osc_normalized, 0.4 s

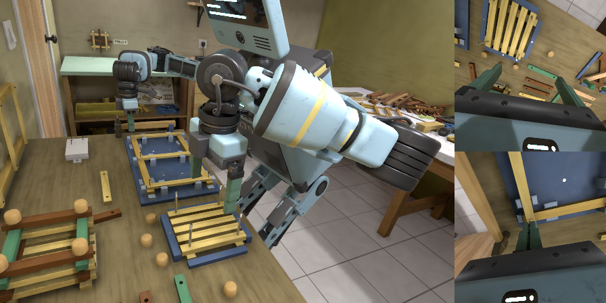R 461 -294 74, -3 0 -100, 17 98 0, 2. L 500 329 209, 0 0 -100, 0 100 0, 110. Base. Camera 742 682 505, -54 -71 -45, -82 56 11

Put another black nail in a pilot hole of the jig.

[0.006, 0.007, -0.023, -0.029, 0.008, 0.000, 0.99, 0.000, 0.000, 0.000, 0.000, 0.000, 0.000, -1.00, 0.000, 0.000, 0.000]
